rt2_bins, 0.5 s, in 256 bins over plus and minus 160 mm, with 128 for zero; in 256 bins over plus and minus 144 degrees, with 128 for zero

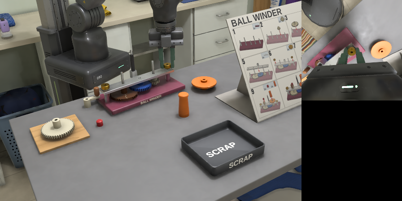R 508 -44 82, 0 0 -100, 80 60 0, 24. Camera 1176 -895 543, -58 65 -48, 77 63 -7

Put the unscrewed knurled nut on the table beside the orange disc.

0 128 128 128 128 128 178 255
